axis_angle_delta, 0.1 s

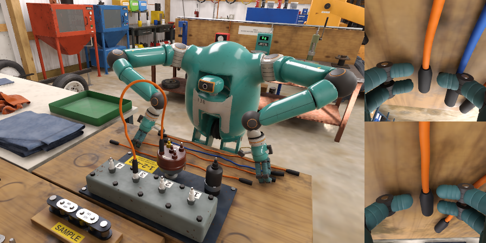R 410 -240 3, 17 -39 -91, 95 29 5, 27, tips 0 -23 130, 12 21 129, -12 22 131. L 376 330 5, 5 42 -91, -100 0 -5, 27, tips 0 22 130, 12 -21 130, -12 -22 131. Base. Camera 1149 331 576, -81 -38 -44, -45 89 4

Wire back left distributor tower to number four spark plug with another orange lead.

right position: -0.1 0.1 -0.2; rotation: -0.27 0.88 0.40 0.4; gripper: 2.6; thumb: 0.0 0.3 0.0; index: 0.0 0.0 0.2; middle: 0.0 -0.2 -0.1
left position: 0.0 0.0 -0.3; rotation: -0.16 -0.94 -0.30 0.2; gripper: 2.6; thumb: 0.0 -0.2 0.0; index: 0.0 0.1 0.1; middle: 0.0 0.2 0.0
base: 0.0 0.0 0.0
